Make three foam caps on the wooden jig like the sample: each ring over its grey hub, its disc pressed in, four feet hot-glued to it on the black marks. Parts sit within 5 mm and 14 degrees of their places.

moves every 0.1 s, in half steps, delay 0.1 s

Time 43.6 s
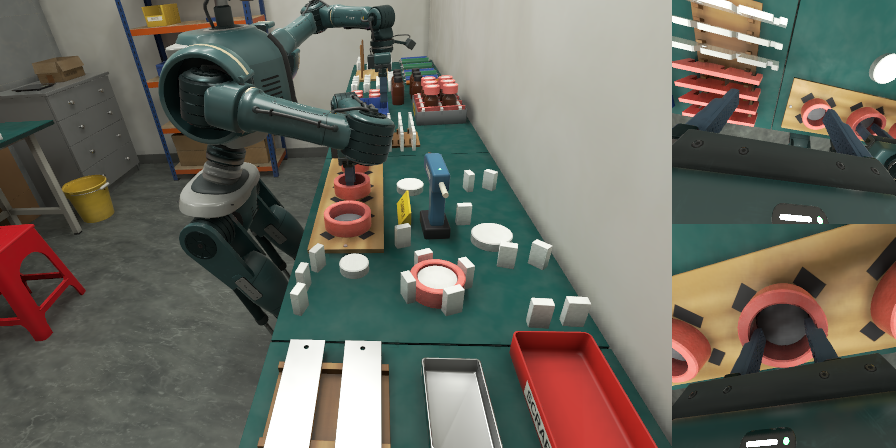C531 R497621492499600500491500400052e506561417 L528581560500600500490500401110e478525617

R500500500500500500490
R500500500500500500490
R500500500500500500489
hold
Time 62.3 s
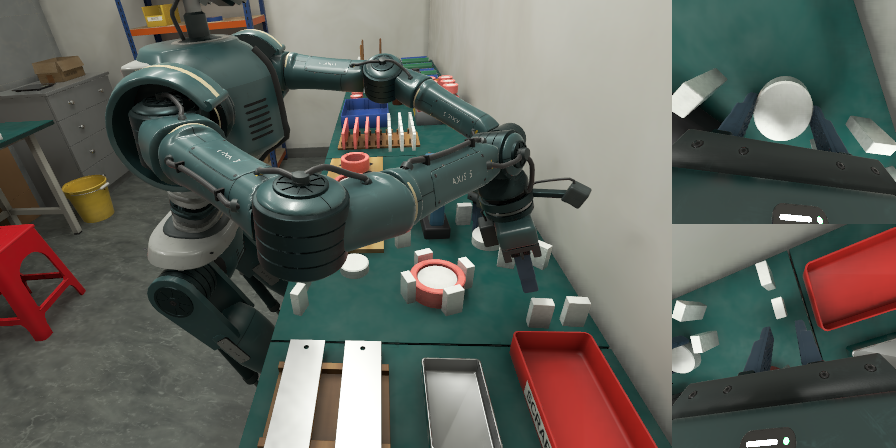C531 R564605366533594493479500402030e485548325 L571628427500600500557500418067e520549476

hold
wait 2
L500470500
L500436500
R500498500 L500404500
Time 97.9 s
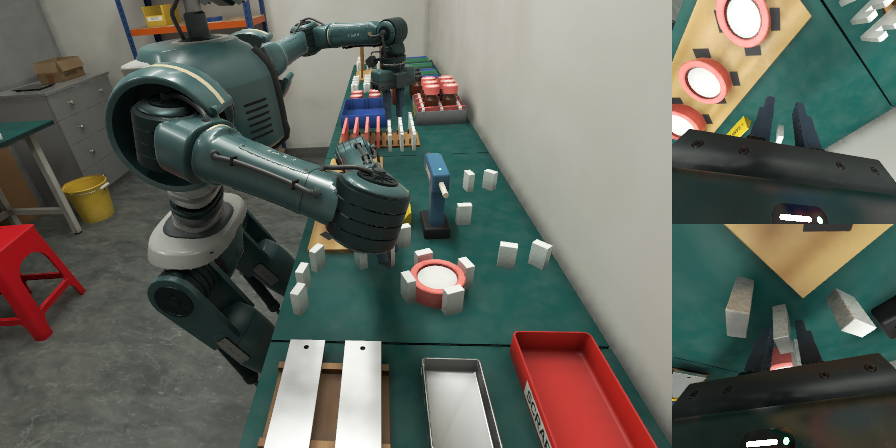C531 R514621413527594479562500579030e502559349 L530586522500600500591500541025e472535570

R475426524503484505500
R469426531505466512500
R468448533507446519500
R470476533509432526540e496480486
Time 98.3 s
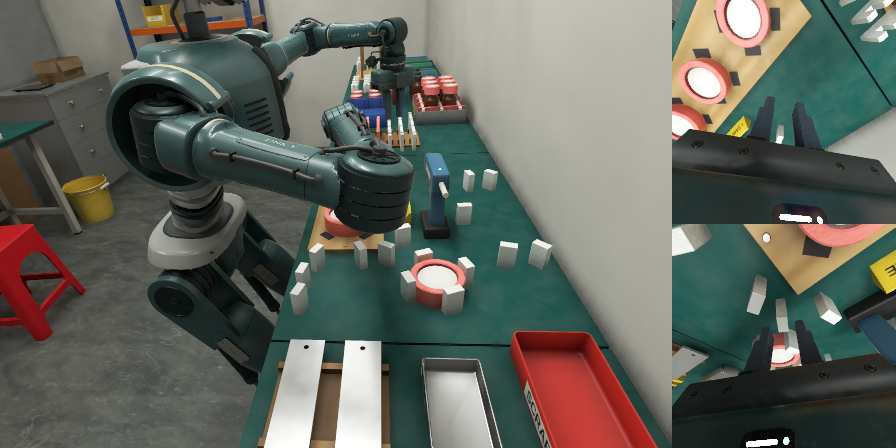C531 R507606419523597489540501592030e504552350 L530586522500600500591500541025e472535570

R471492529509426527540
R472498525506426529540
R473500523498426529540
R476500520491426526540
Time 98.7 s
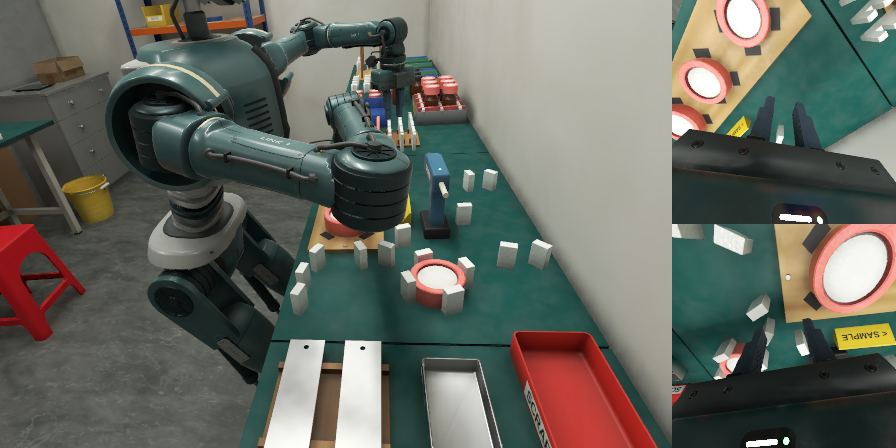C531 R501605425504600501484500599057e503551349 L530586522500600500591500541025e472535570

R478498519485424525535
R482498514481426524500
R488498513478426521500
R492496514478426521500e524470571
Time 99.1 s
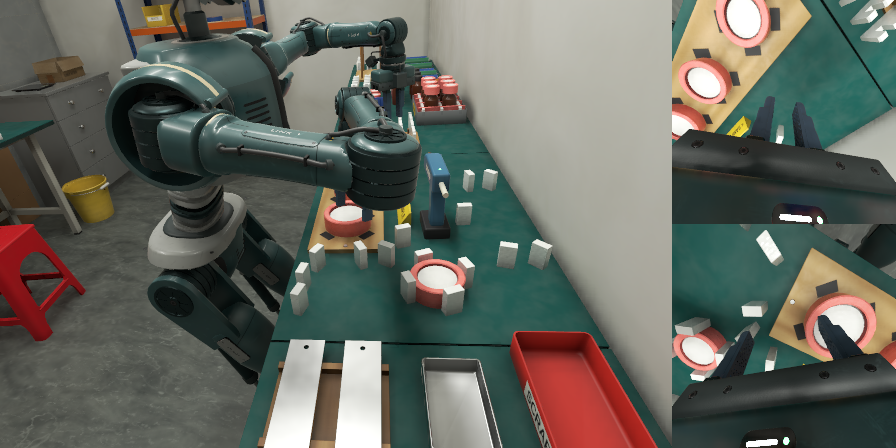C531 R497604428491598485432505573092e508549361 L530586522500600500591500541025e472535570

R496496513478426519500e521444574
R503496511477424516500e514430583
R511496511475426516500e507438585
R518494511473426513500e500440583
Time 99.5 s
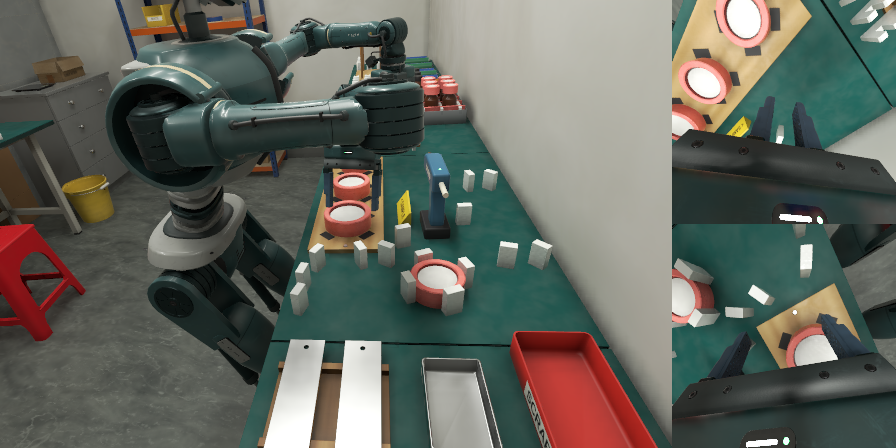C531 R497603431493592462403503523092e512536379 L530586522500600500591500541025e472535570

R526494511474426511500e494452581
R534494512473426507500e491470568
R542494512472426503500
R548494514472426496500
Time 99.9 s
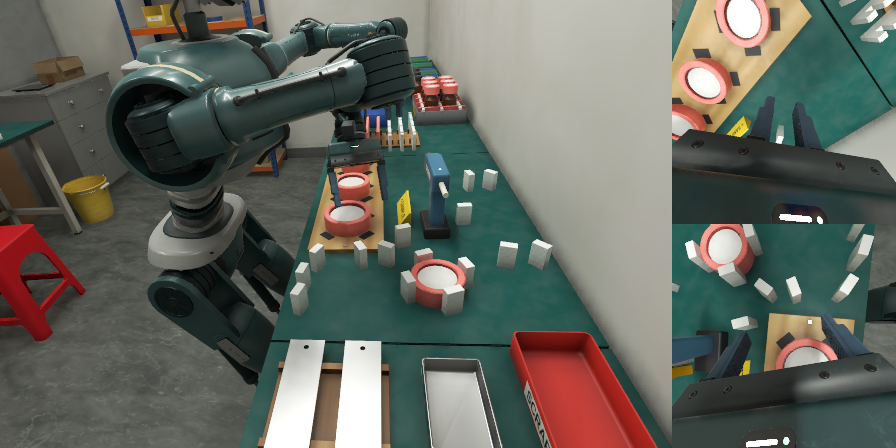C531 R505602433516582445406496467092e510529395 L530586522500600500591500541025e472535570

R551492517474426489500
R553492519477426485500
R554492521480426482500
R552494523483426479500
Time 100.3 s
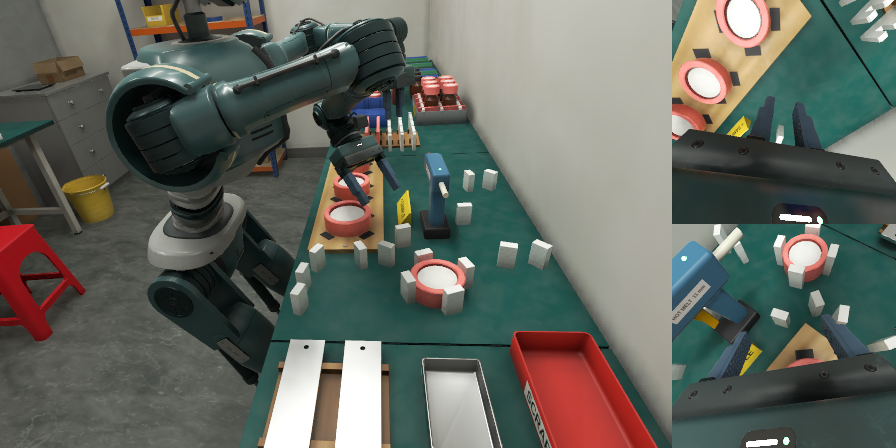C531 R517601437556568452439495421092e507523403 L530586522500600500591500541025e472535570

R551494525486426477500
R547492526490430476500e499484487
R537494523495442480500e511508468
R526496518498458485500e514520464
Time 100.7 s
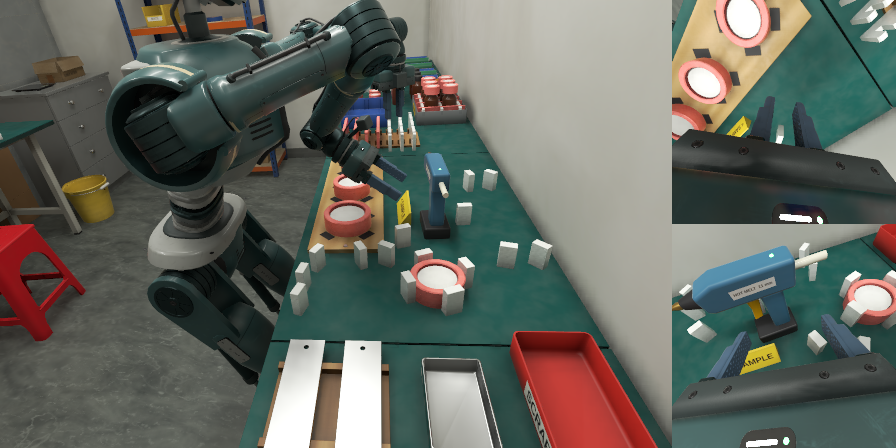C531 R527600443583553484485494401092e507521401 L530586522500600500591500541025e472535570

R514498510500478492500e508514477
Re505508489
R501500502500500500500
hold
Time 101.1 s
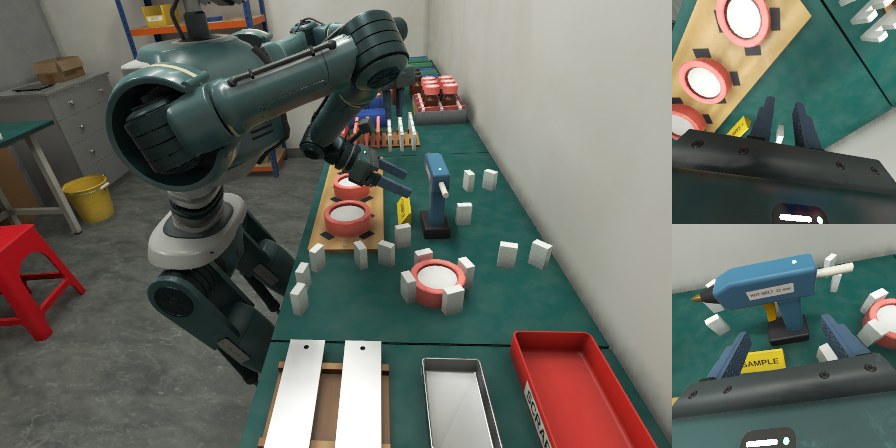C531 R528599444586550492495494400092e508523398 L530586522500600500591500541025e472535570

R500500500500500500500
R502500499
R520512495
R540524492e511524476
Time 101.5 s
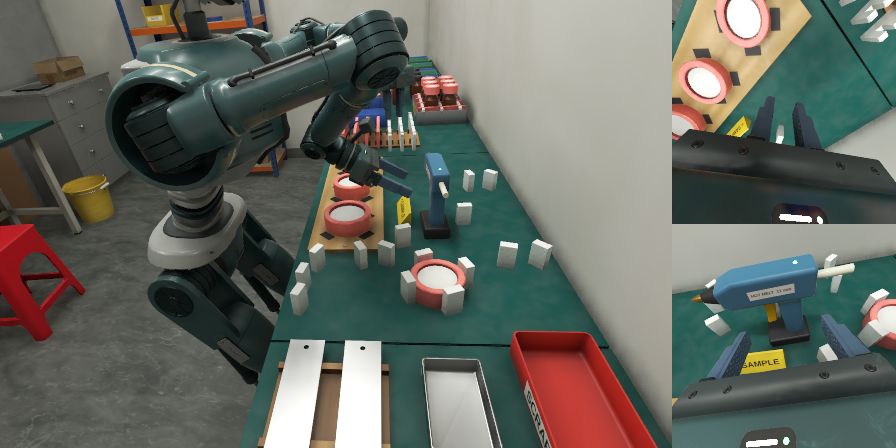C531 R530600444586550492495494400092e509523397 L530586522500600500591500541025e472535570

R553534490500498500500e514540466
R559538490e513546462
R556534493e510546463
R549528495
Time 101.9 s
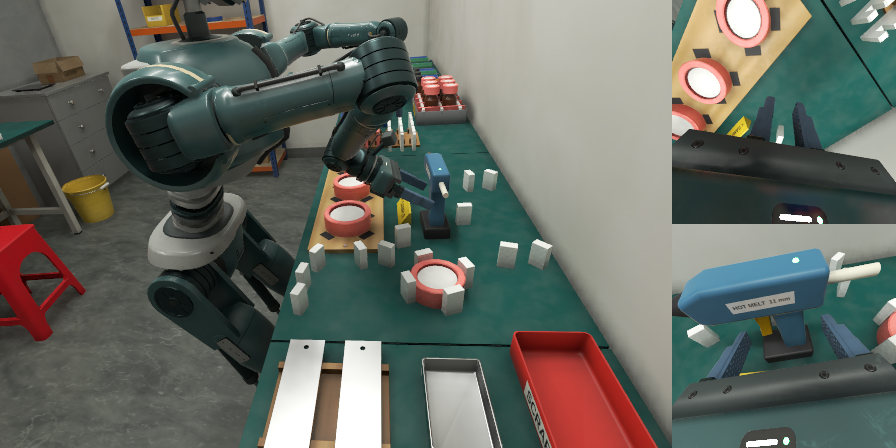C531 R543608442586550493496494400092e511533390 L530586522500600500591500541025e472535570

R538524496
R530518496
R517508499
R504502499
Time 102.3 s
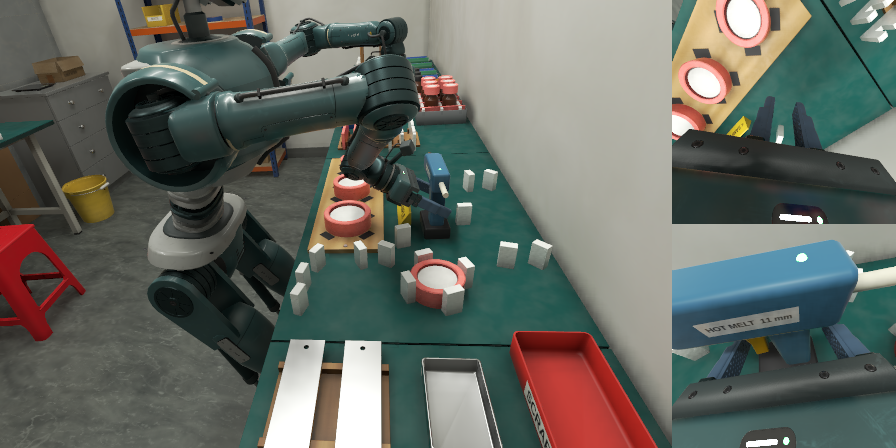C531 R549612441586550493496494400092e512536388 L530586522500600500591500541025e472535570

hold
hold
R500500500500500500497
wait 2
R500500500500500500497
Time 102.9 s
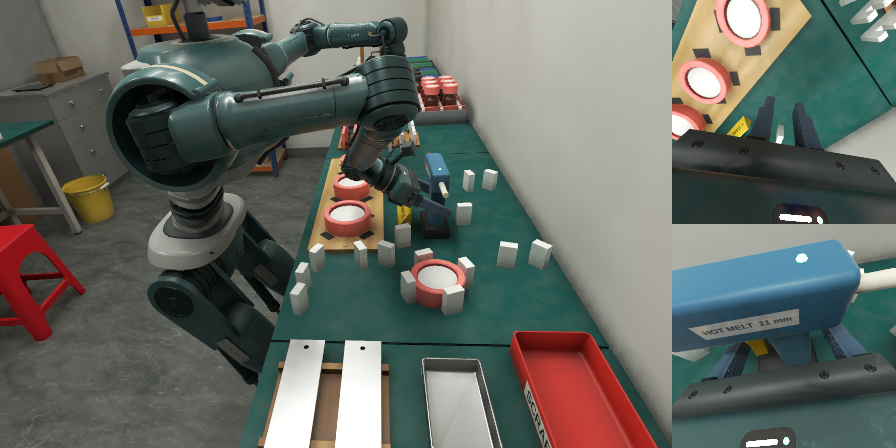C531 R549612441586550493496494400089e512536388 L530586522500600500591500541025e472535570

hold
R500500500500500500497
hold
R500500500500500500497
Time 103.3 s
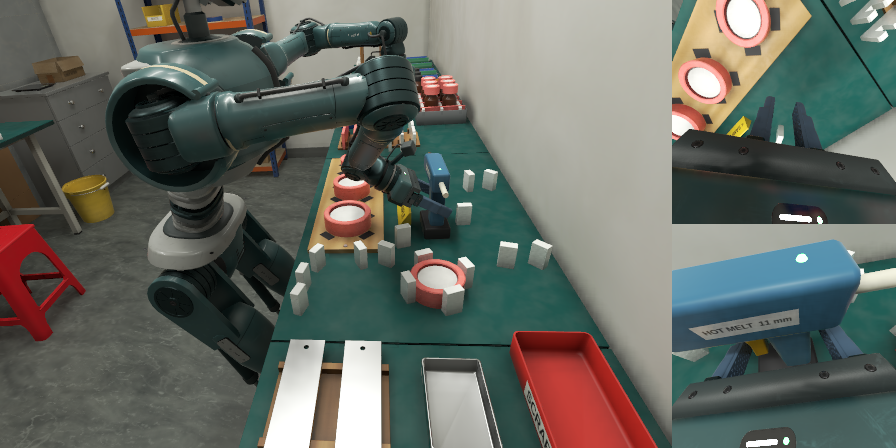C531 R549612441586550493496494400083e512536388 L530586522500600500591500541025e472535570

hold
R500500500500500500497
hold
R500500500500500500497
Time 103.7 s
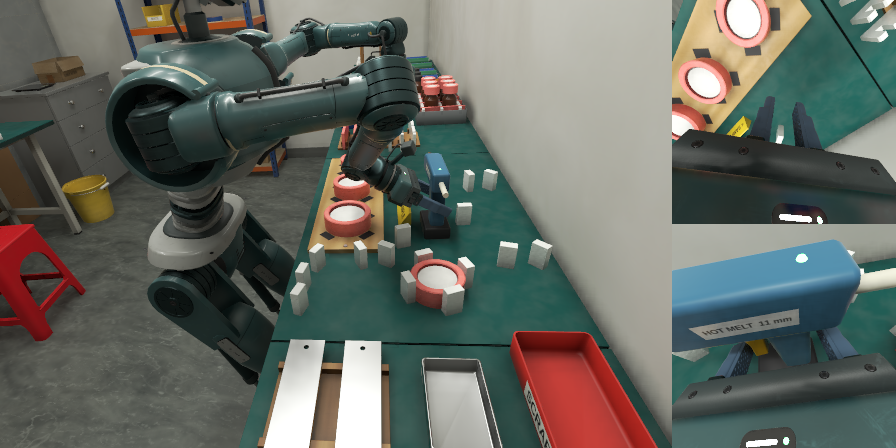C531 R549612441586550493496494400077e512536388 L530586522500600500591500541025e472535570

hold
R500500500500500500497
hold
R499500498500500500497
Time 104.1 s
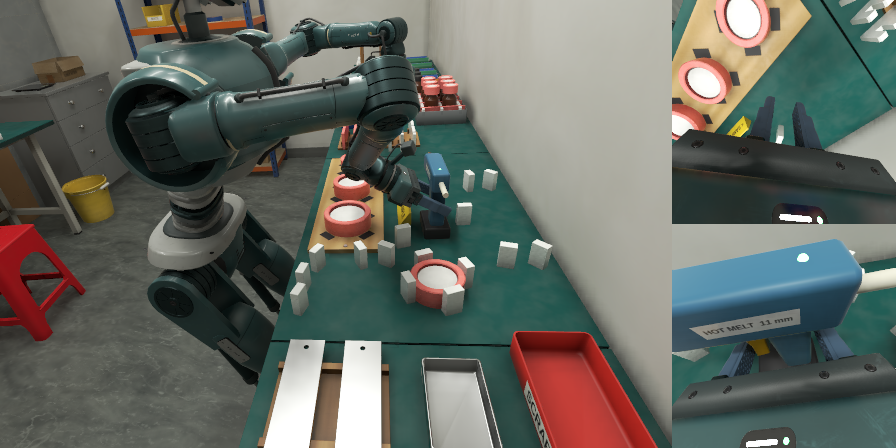C531 R549612442586550494496494400072e512536388 L530586522500600500591500541025e472535570

hold
R501500498500500500497
hold
R500500500500502500497
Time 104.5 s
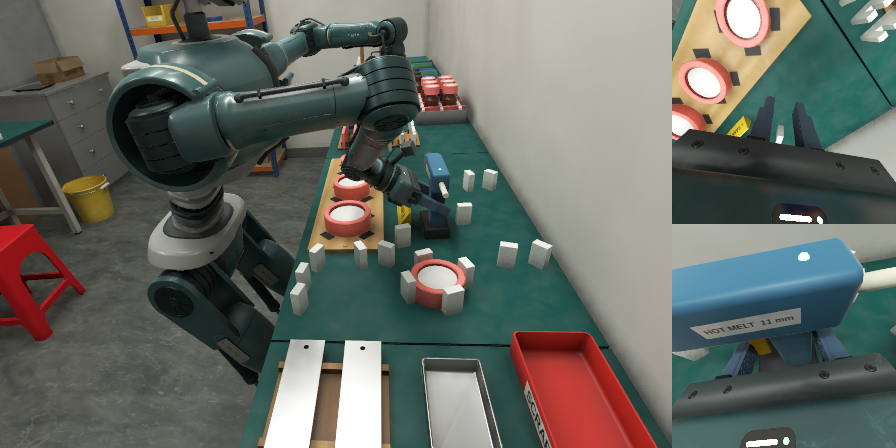C531 R549612442586550494496494400066e512536388 L530586522500600500591500541025e472535570

hold
R501500498500500500497
hold
R499500498498500499497
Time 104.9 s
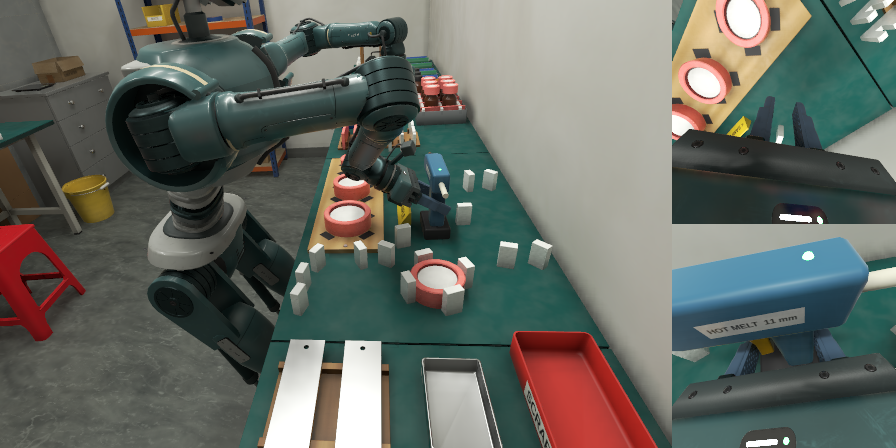C531 R549612442586550493495495400061e512536388 L530586522500600500591500541025e472535570

hold
R500500500500500500497
hold
hold
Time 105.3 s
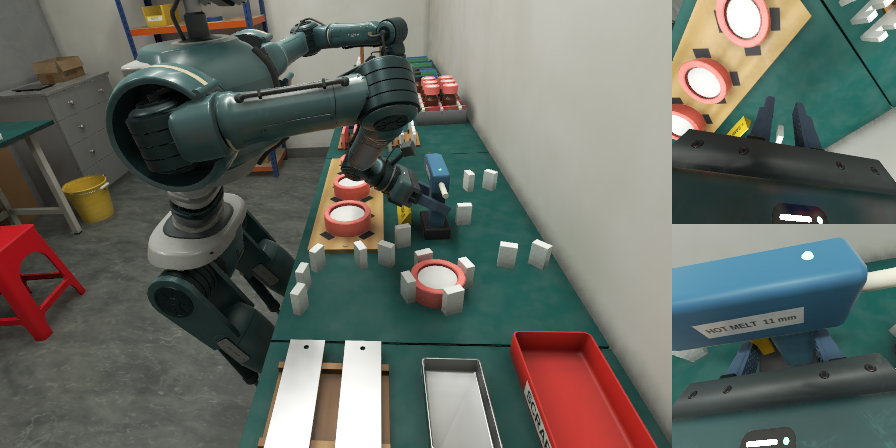C531 R549612441586550493495494400058e512536389 L530586522500600500591500541025e472535570

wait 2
R500494500
R500490500
R499486502
R499486502
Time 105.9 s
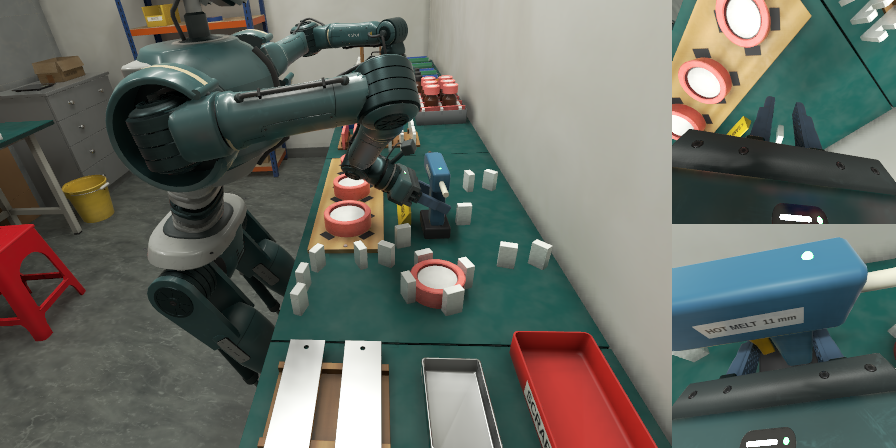C531 R549611441586550493495494400058e512535388 L530586522500600500591500541025e472535570

R500490500
R500492500
hold
hold
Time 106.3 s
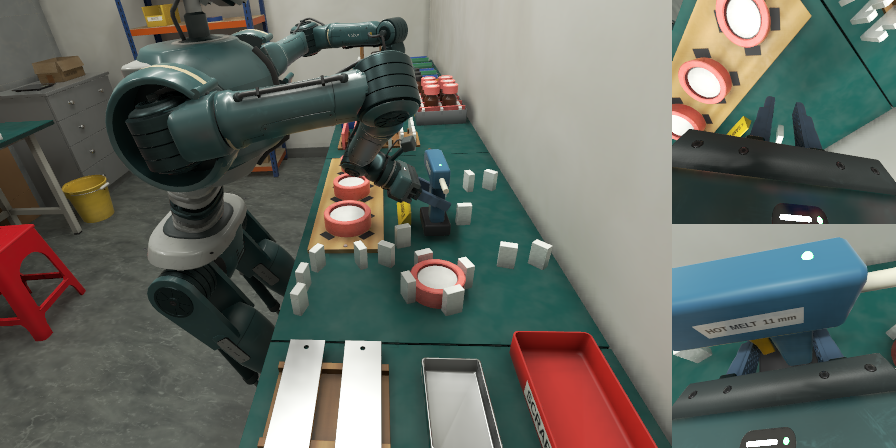C531 R549609442586550493495494400058e512534388 L530586522500600500591500541025e472535570

R494470500
R486440498
R483430487
R484432468
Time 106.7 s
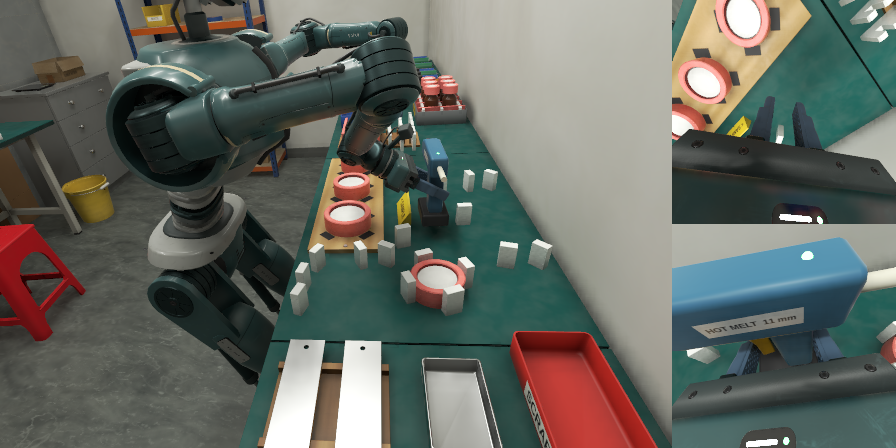C531 R547599440586550493496494400058e511527385 L530586522500600500591500541025e472535570

R488448439502502499500
R493466413504502499500
R497480393504502501500e472464399
R498484383504504501500e462468392
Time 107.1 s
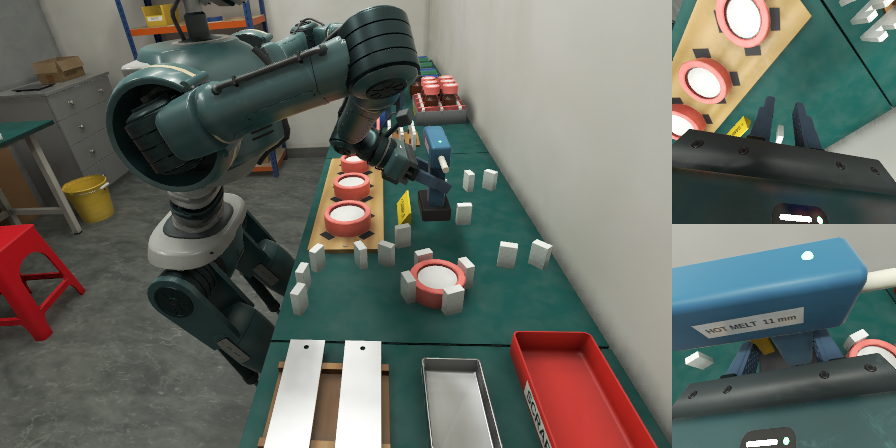C531 R545591422586550493495496400058e506518366 L531586522500600500591500541025e472535570

R497486379502504499500e453496372
R495486378502504499500e435534347
R494488382504504501500e413560343
R492488388e394568358
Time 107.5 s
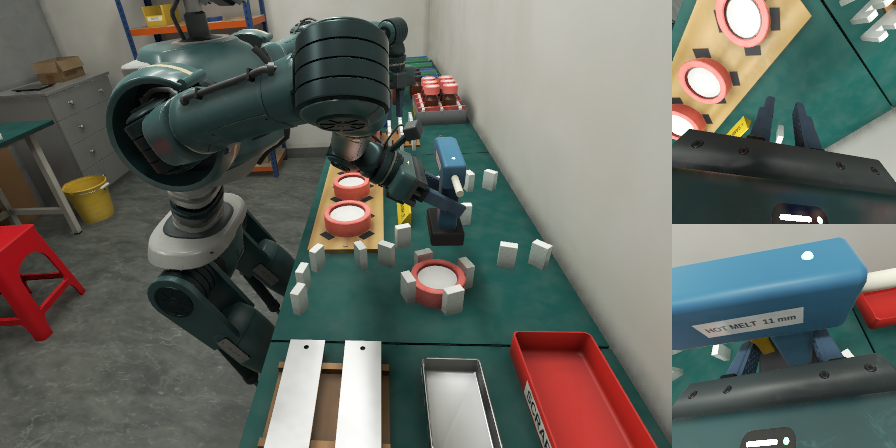C531 R544588396586551493492499400058e491523334 L530586522500600500591500541025e472535570

R493486407502504499500e401554395
R496490432
R499494466
hold
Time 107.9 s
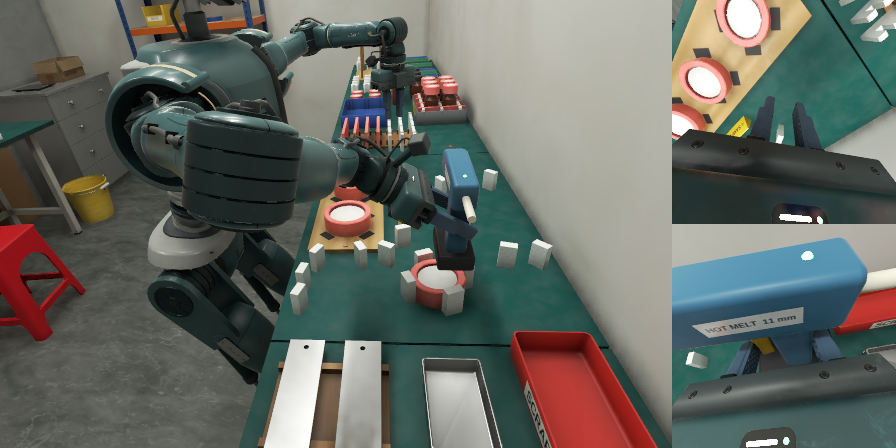C531 R544586381586550492491500400058e475531318 L530586522500600500591500541025e472535570

hold
R500498500
hold
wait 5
R498498499500500500496
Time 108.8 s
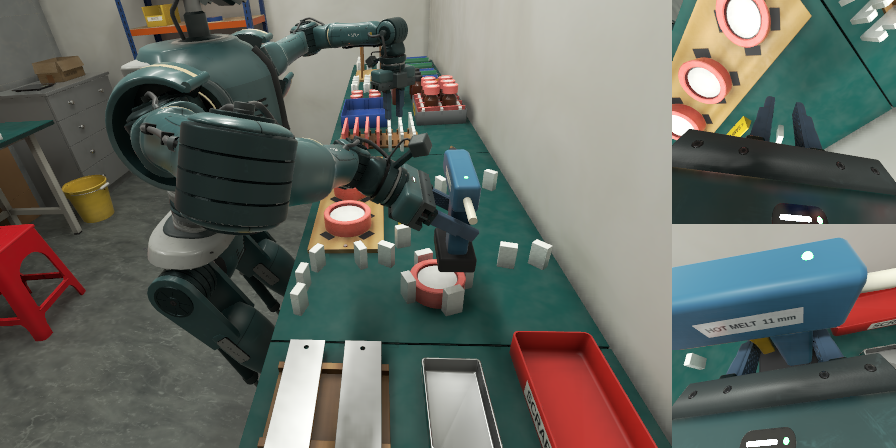C531 R544586381586550492490500400058e475530318 L530586522500600500591500541025e472535570

R498498499500500500509
R500498500500500500497
hold
hold
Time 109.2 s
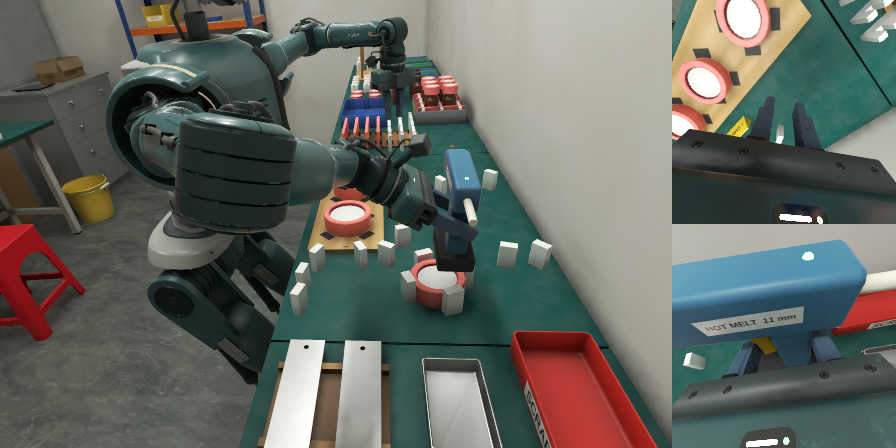C531 R544586381586550492490500400057e475530318 L530586522500600500591500541025e472535570

hold
hold
R498496501500500500496
R498498501500500500509
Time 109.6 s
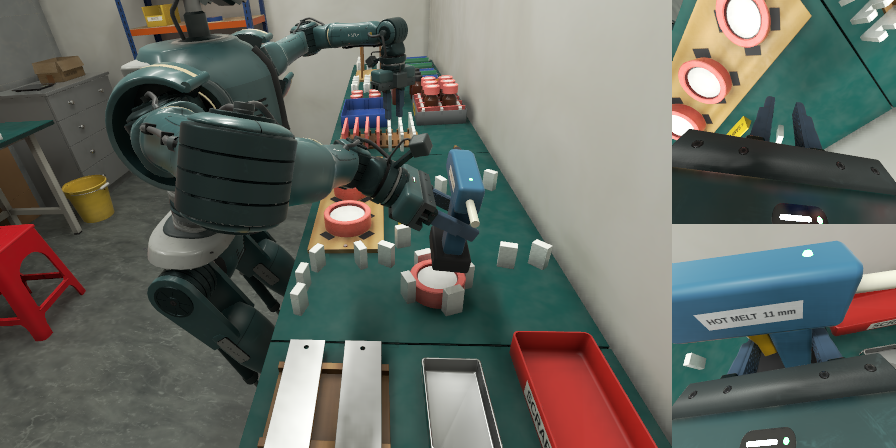C531 R544586381586550492490500400056e475530318 L530586522500600500591500541025e472535570

R500498500501500498497
R500498500501500498497
hold
hold
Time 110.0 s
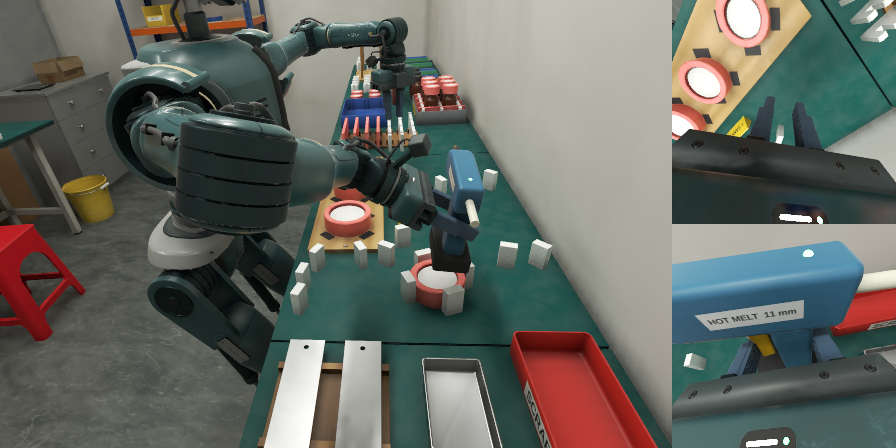C531 R544586381586550492490500400058e475531318 L530586522500600500591500541025e472535570

R498498499500500500496
R498498499500500500509
R500498500500500500497
hold
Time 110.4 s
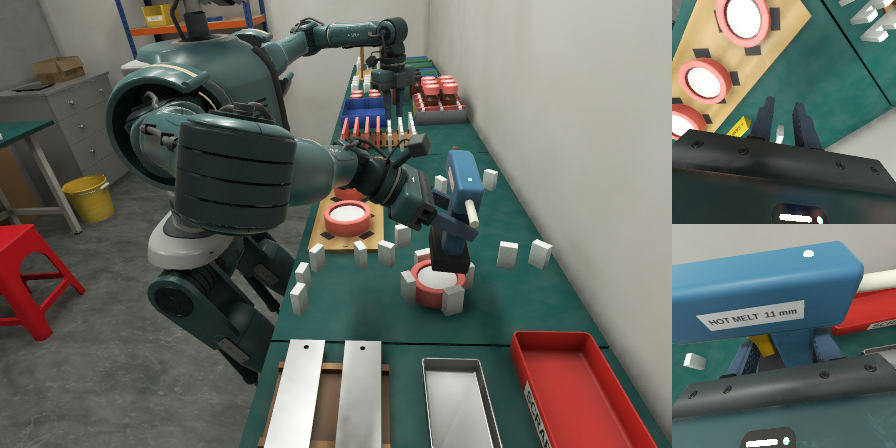C531 R544586380586550492490500400058e475531318 L530586522500600500591500541025e472535570

hold
hold
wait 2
R498498501500500500496
R498498501500500500509
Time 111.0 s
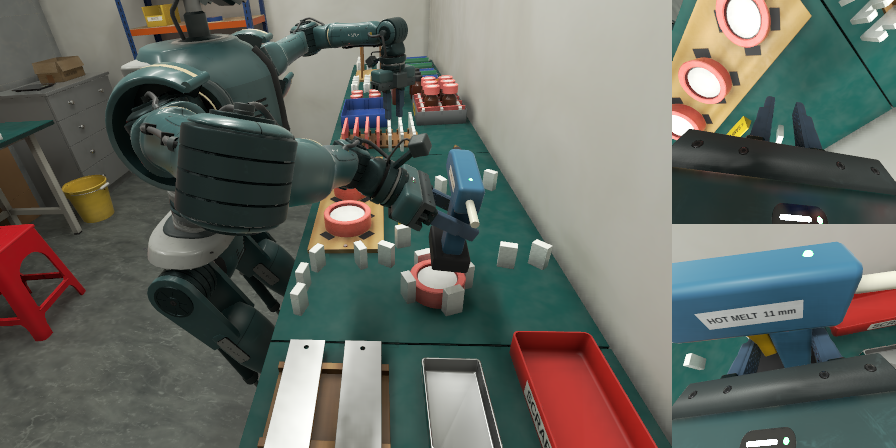C531 R544586381586550492490500400055e475531318 L530586522500600500591500541025e472535570

R500498500502500501497
R500498500502500501497
R500496500500500500500
hold
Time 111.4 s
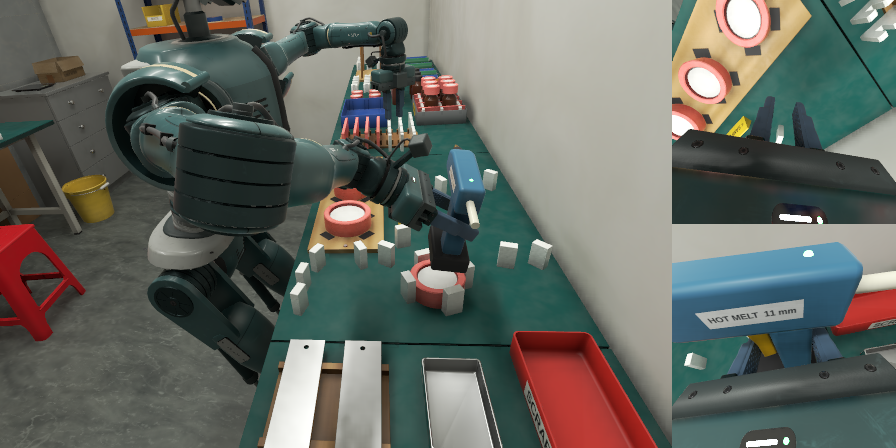C531 R544586381586550492490500400057e475531318 L530586522500600500591500541025e472535570

R500498500500500500496
R500498500500500500509
R498498499500500500497
R498498501500500500497
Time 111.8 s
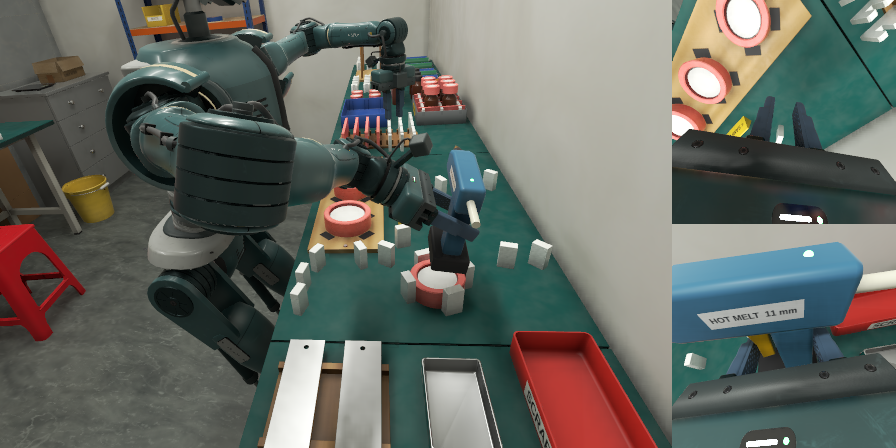C531 R544586380586550492491500400058e475530318 L530586522500600500591500541025e472535570

hold
R500498500
hold
R500498500501500498496
R500498500501500498509
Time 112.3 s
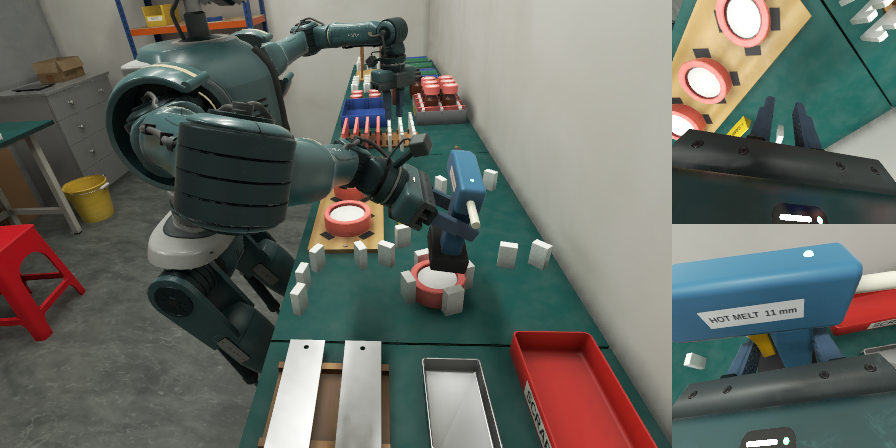C531 R544586381586550492491500400058e475531318 L530586522500600500591500541025e472535570

R498498499500500500500
R498498499499500502509
hold
hold
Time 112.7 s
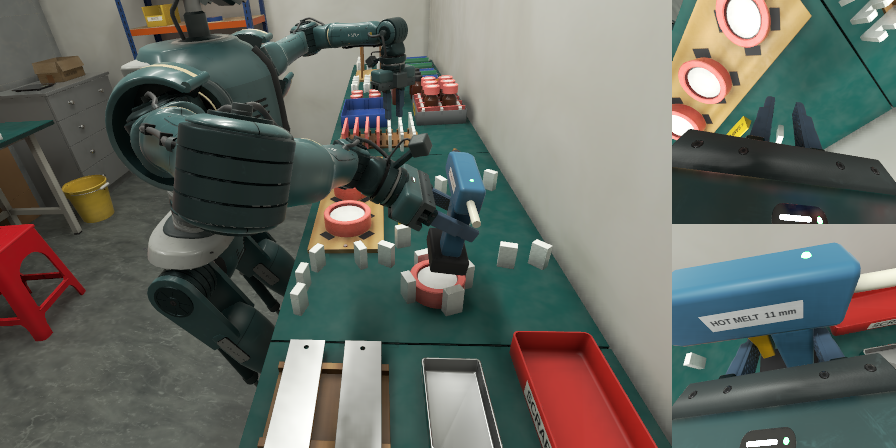C531 R544586380586550492491500400060e475530318 L530586522500600500591500541025e472535570

hold
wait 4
L520506487500522500520
L541514474501546498500
L556522464502562499500
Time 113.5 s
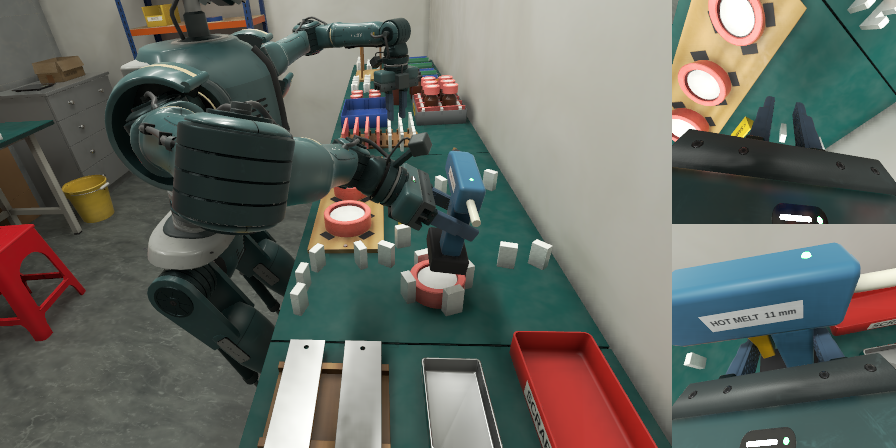C531 R544586380586550492491500400060e475530318 L535588519500600500597500525035e477534568

L566524456502572499500
L570524451501576498500
L570526451501578498500e568490451
L569526453501580498500
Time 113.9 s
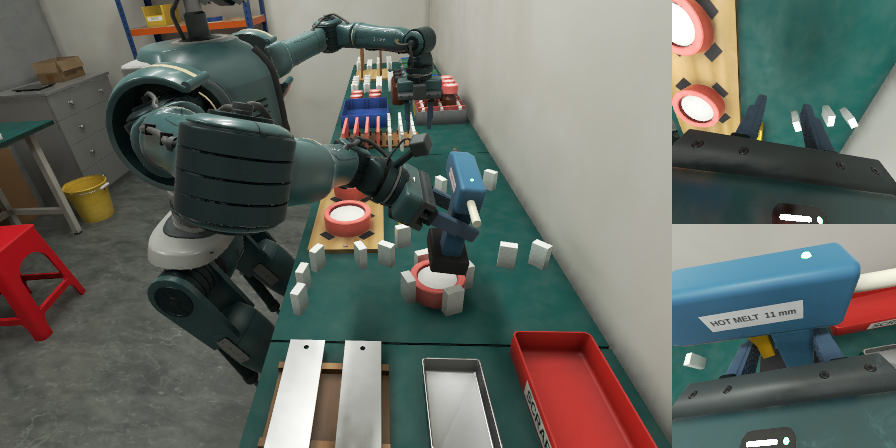C531 R544586381586550492491500400060e475531318 L550594509500600500595500468045e493532558

L569524453501578498500
L570524451501578498500
L569526453501578498500
L569526453501578498500
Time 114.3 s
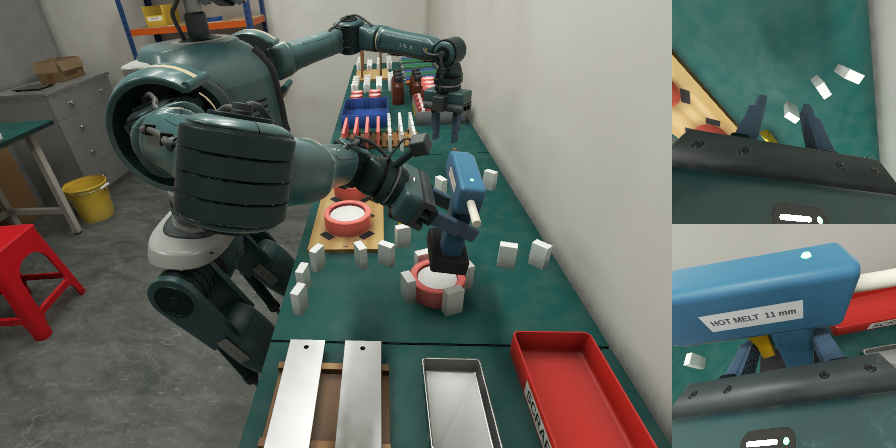C531 R544586380586550492491500400060e475531318 L566600498499600500560501420045e507534544

L564524456501574498500
L553518465501562498500
L538512475501544498500
L520508487501524498500
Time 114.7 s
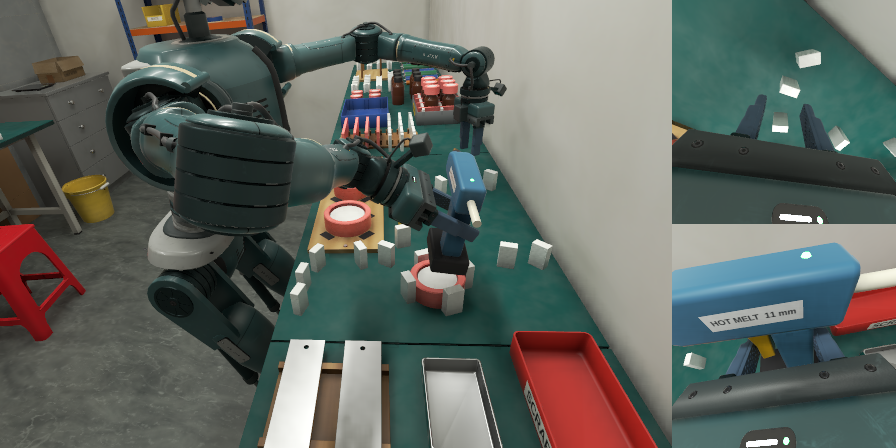C531 R544586380586550492491500400060e475531318 L577604490499600500517500402045e515538531

hold
hold
hold
L498528499500500500500
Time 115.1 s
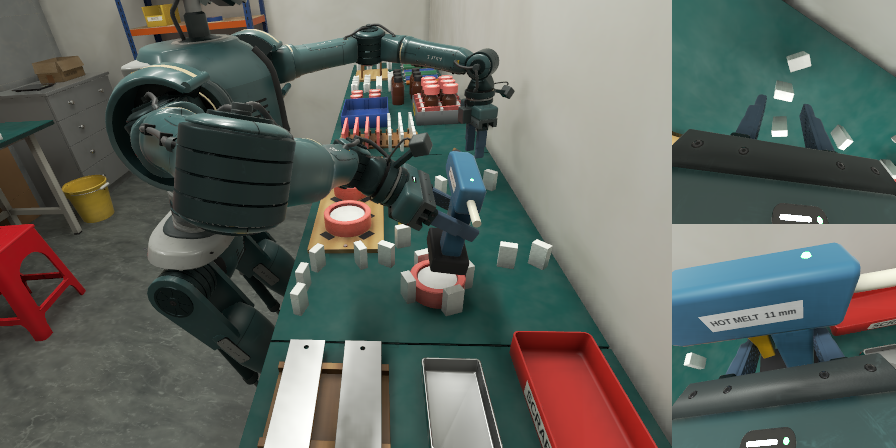C531 R544586381586550492491500400060e475531318 L578604489500600500514500401045e516538530

L498558499500502500500
L500572500
L500570500e505528489
L500560500e503524490
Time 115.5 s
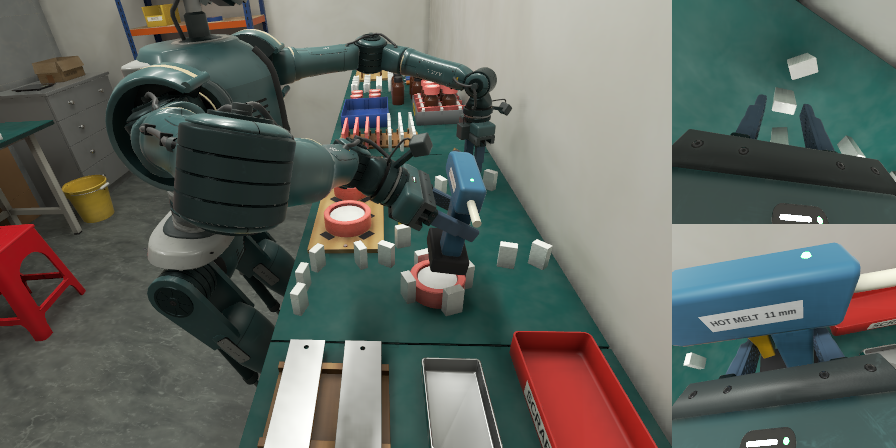C531 R544586380586550492491500400060e475531318 L578619489500600500513500401045e517545528

L500544500e502520492
L500524500
hold
hold
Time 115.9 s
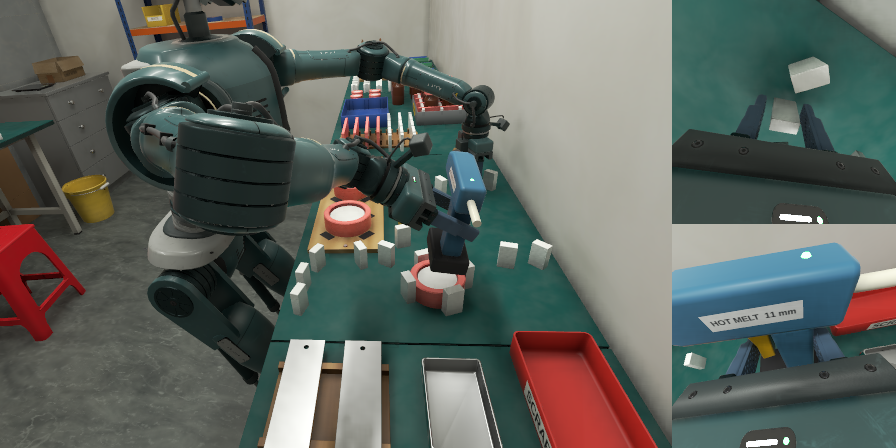C531 R544586380586550492491500400060e475531318 L578625489500600500513500401045e517548527

hold
hold
hold
L500498500
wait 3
L498500499500500500496
hold
